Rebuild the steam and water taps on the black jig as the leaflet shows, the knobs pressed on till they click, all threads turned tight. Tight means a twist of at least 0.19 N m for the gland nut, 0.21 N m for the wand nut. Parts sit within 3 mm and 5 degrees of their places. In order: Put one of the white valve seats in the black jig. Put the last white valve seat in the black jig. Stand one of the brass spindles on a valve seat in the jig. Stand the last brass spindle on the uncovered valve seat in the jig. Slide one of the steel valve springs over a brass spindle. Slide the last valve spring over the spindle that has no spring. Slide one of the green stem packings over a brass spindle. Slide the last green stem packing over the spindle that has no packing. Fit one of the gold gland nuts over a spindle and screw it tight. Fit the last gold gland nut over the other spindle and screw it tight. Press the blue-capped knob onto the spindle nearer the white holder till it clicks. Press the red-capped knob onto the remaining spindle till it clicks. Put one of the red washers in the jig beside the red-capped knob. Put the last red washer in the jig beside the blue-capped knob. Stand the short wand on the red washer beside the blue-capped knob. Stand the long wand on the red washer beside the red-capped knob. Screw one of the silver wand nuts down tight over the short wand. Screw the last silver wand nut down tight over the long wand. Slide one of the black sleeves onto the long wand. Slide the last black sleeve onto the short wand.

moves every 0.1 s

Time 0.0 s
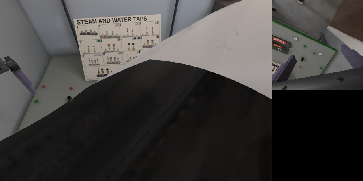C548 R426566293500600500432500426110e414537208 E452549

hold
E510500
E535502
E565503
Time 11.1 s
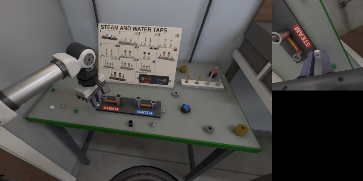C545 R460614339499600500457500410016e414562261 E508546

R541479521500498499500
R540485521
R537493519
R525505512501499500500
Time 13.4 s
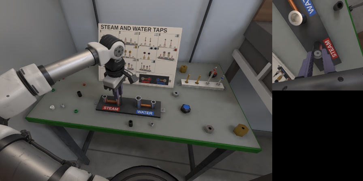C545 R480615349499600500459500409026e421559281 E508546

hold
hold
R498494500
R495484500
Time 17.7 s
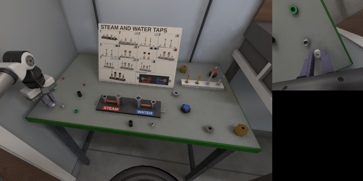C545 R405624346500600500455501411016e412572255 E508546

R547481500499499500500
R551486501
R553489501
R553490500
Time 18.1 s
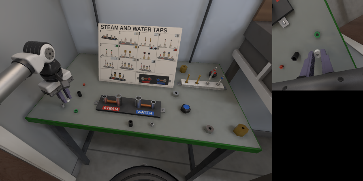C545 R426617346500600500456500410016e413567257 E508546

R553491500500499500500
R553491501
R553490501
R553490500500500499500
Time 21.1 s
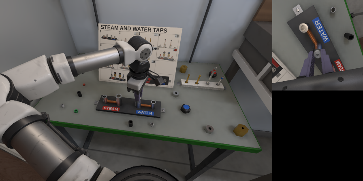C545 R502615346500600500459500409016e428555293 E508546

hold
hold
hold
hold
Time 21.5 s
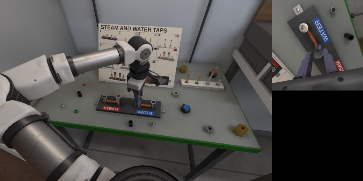C545 R502615346500600500460500409026e428555293 E508546

R501494501
R503484502
R512479506500501500495
R527479513
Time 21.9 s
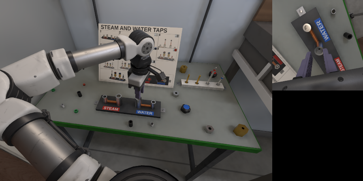C545 R505609347500600500459500409026e430553295 E508546

R540483519
R545490521
R547495522500501500500
R547497522
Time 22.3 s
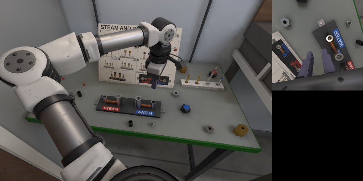C545 R523604355500600499458499409021e445549309 E508546

R547497523
R547497523501501500500
R548497523
R548497522
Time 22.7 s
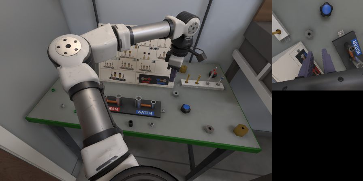C545 R543603365500600499457499410021e464549322 E508546

R547498522
R546498523500501500500
R547498523
R547499523501501499500
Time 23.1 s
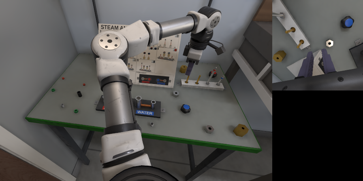C545 R563602375499600499456499410021e485551330 E508546

R546502522501501499500
R543508521
R534513517
R519518510
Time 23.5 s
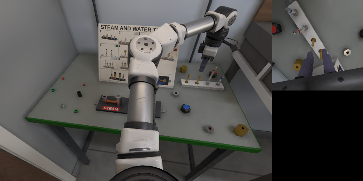C545 R581605383500600499456499410021e506555333 E508546

R506515505
R501508502
hold
hold
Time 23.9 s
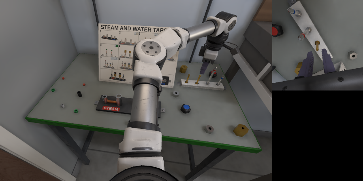C545 R583609384500600500456500410021e508558334 E508546

hold
hold
R500507501
R500515501
R500522501
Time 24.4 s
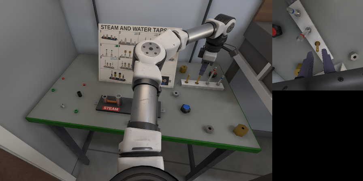C545 R583612384500600500456500410021e508559334 E508546

R500524500
R500522500
R500517500
R500509500
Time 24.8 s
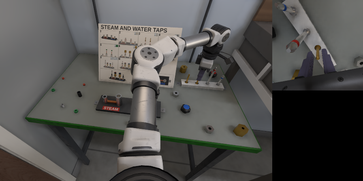C545 R583621384500600500456500410021e507563335 E508546

hold
hold
R500499500500501500478
hold
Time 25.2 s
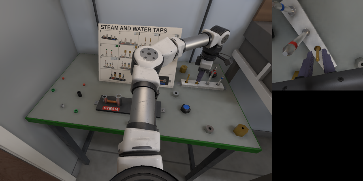C545 R583621384500600500455500411021e507563335 E508546

R500500500500500500500
hold
hold
hold
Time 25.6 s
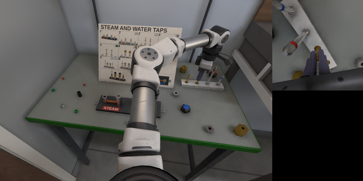C545 R583621384500600500455500411007e507563335 E508546

hold
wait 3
R500489500
R499477499
R492466496
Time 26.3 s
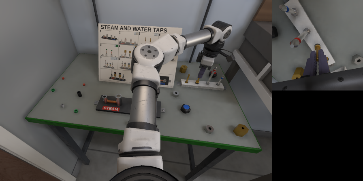C545 R583615384500600500455500411007e507561335 E508546

R483462492
R472466487
R463473483500499500500
R457478480
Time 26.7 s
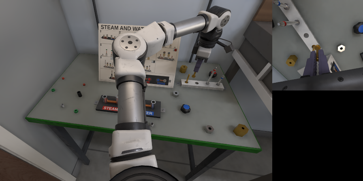C545 R570602378501600501456501410007e494553332 E508546

R456482478
R455485478499499501500
R455487478
R454489478e454496482
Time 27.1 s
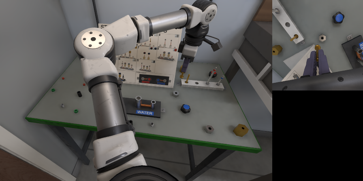C545 R551595369500600500457500410007e474547326 E508546

R453491478499499500500e454505482
R453494478e455506480
R453496477
R453499477
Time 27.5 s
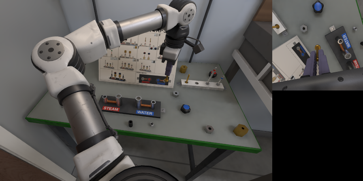C545 R531593359500600500458500409007e455548317 E508546

R453502477500499500500
R453504478
R454506478
R457512480499499501500
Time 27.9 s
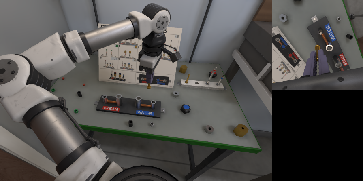C545 R511595350500600500458500409007e437551303 E508546

R463516482e473504467
R476520488e483503477
R489519495
R498512499
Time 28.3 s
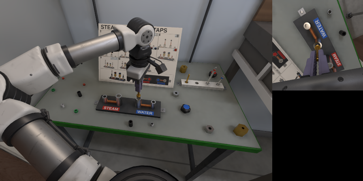C545 R502603346500600499459499409007e429553293 E508546

R500504500
hold
hold
hold
R500502500
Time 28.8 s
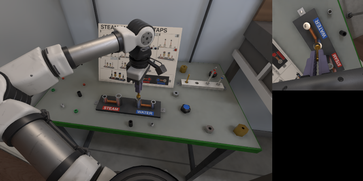C545 R502603346499600499459499409007e429554293 E508546

R500505500
R500506500
R500506500
R500505500
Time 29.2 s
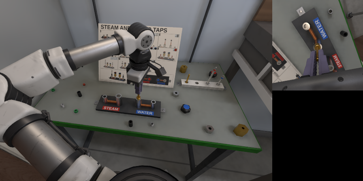C545 R502606346499600500459499409007e429555294 E508546

R500505500
R500506500
R500505500
R500503500
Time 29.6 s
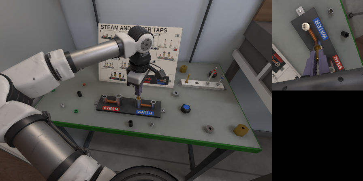C545 R502608346500600499459499409007e429556294 E508546

hold
hold
hold
R500500500500500500513
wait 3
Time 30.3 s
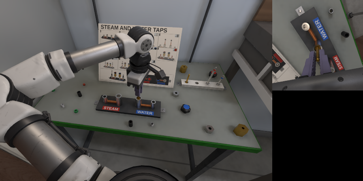C545 R502608346499600500459499409018e429556294 E508546

hold
hold
R500494500
R500483500
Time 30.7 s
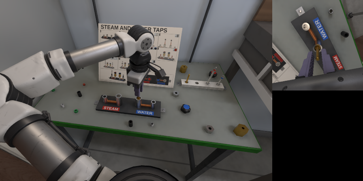C545 R502606346500600499459499409020e429556294 E508546

R505471501
R513463502500500500503
R526465505
R539474507
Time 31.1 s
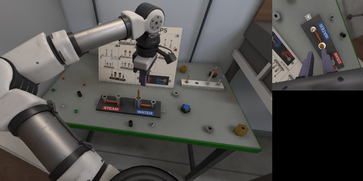C545 R510592347499600500459500409020e434549297 E508546

R547483510500501500500
R550490513
R549496518500501500500
R548501522
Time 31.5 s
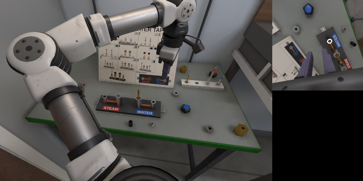C545 R531588353499600499458499409023e450543310 E508546

R545506527500501499500
R543509531
R540512533
R538514535501501500500
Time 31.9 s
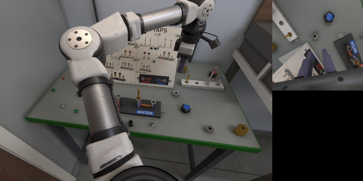C545 R549592366500600499457499410023e468545323 E508546

R536516536
R536518536501501500500
R534520535
R531524532501501499500
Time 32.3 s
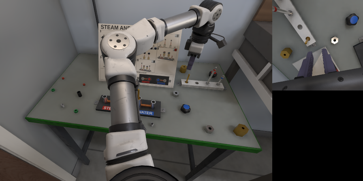C545 R565599381499600499456499410023e488551331 E508546

R523526525
R513525514
R504518506
R500508502
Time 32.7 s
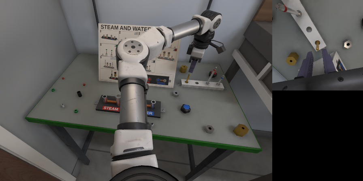C545 R570608386500600500456500410023e496557334 E508546

R499502501
hold
hold
hold
R500508500
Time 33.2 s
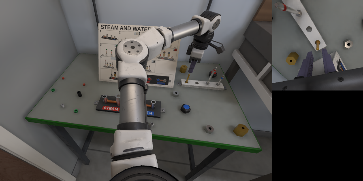C545 R570608386500600500456500410023e496557334 E508546

R500516500
R500522500
R500524500
R500522500
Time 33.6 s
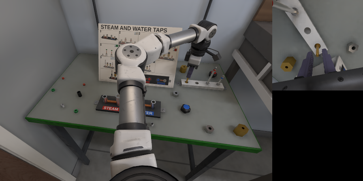C545 R570618386500600500456500410023e495561335 E508546

R500516500
R500508500
hold
hold
R500500500500500500477
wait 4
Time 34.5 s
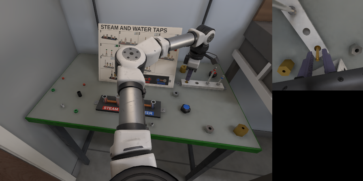C545 R570621386500600500456500410023e494563335 E508546

hold
hold
hold
hold
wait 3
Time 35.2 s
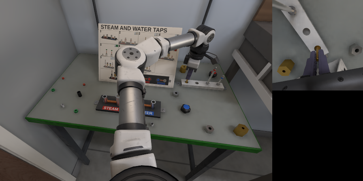C545 R570621386500600500456500410007e494563335 E508546

R500488500
R499476499
R490467495
R478465491
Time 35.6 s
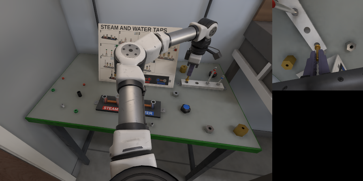C545 R568613386500600500455500410007e493559334 E508546

R465472486
R456482482
R451489480499499500500
R451492479
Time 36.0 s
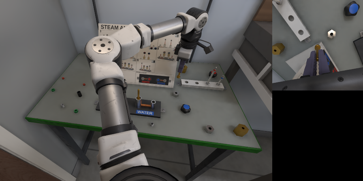C545 R551604379500600500456501410007e475553328 E508546

R451494479
R450494479e455492475
R450494479499499501500e457491472
R450494479
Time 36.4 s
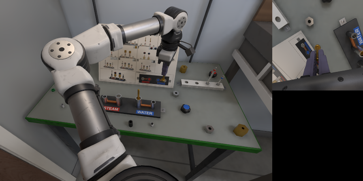C545 R530601370500600500457500410007e455550318 E508546

R451494479500499500500
R451494479
R451493480
R451494480499499500500
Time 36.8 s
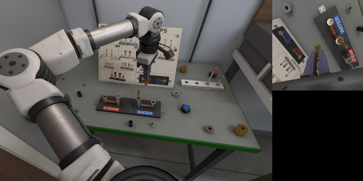C545 R509599361500600500458501409007e439549303 E508546

R450495479
R451496479
R453501481500499501500
R458507483
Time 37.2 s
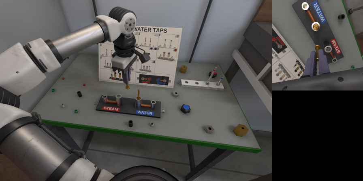C545 R488597352500600500459500409007e426551287 E508546

R472514488
R487517494
R496512499
hold
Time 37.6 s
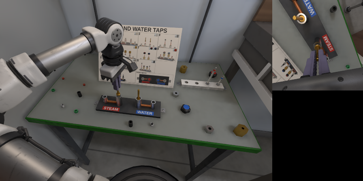C545 R480603349500600500459500409007e422555280 E508546

R500501500
hold
hold
R500502500
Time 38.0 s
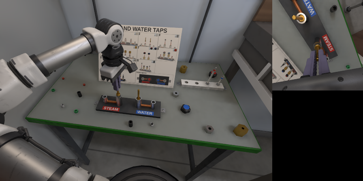C545 R480603349500600500459500409007e422555280 E508546

R500504500
R500505500
R501506500
R501506500
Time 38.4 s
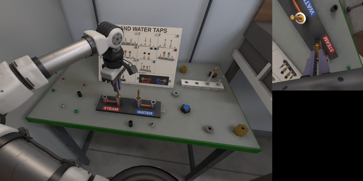C545 R480606349500600500459500409007e421556280 E508546

R500505500
R500505500
R500505500
R500504500
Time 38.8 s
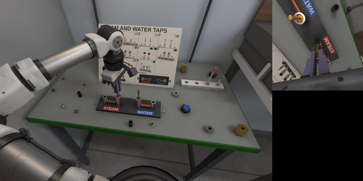C545 R480608349500600500459500409007e421557281 E508546

hold
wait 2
R500500500500500500513
hold
hold
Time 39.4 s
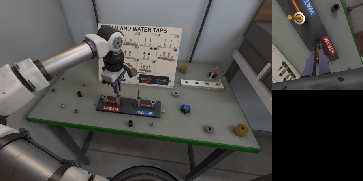C545 R480608349500600500459500409015e421558281 E508546

hold
R500493500
R500482500
R494473500500500500508
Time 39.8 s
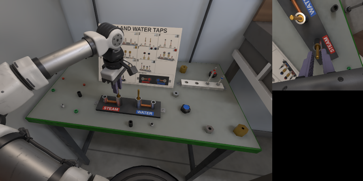C545 R480605349500600500459500409020e422556280 E508546

R483467500
R469472499
R456485498500501500500
R449498499
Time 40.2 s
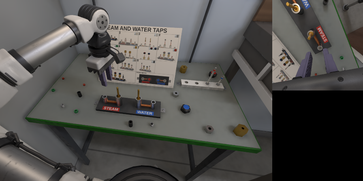C545 R468594349500600500458500409028e420554274 E508546

R447506499499501500500
R447511499499501500500
R448514499
R450518499500501500500e494509482
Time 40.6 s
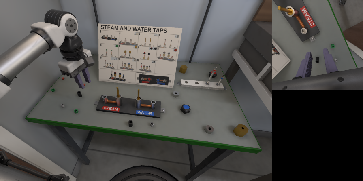C545 R445598349501600499457500410028e416559265 E508546

R452521499e497498481
R453524499501501501500e497501484
R454526499e496509489
R457530499500501500500
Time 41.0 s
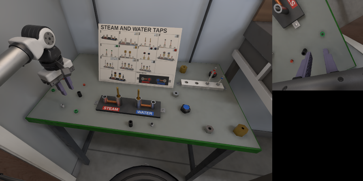C545 R425608348501600500456500410028e414562259 E508546

R462532499
R471531499
R484527499500500501500
R494518500
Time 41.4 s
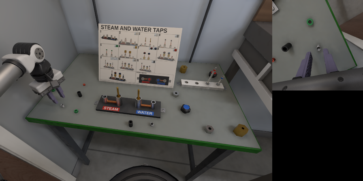C545 R413621348501600499455500411028e413569258 E508546

R499508500
R500502500
hold
hold
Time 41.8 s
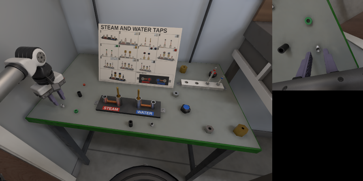C545 R412623348500600500455500411028e413570258 E508546

R500508500
R499516500
R499520499
R500517499
